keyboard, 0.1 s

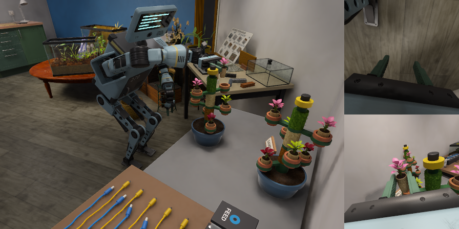R 234 312 963, 50 7 -86, -86 0 -51, 28. L -38 1000 1748, 0 100 0, 53 0 85, 64. Base. Camera 1373, -1 50 86, 100 2 0

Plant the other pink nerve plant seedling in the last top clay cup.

R> d2 f5 s11 x1
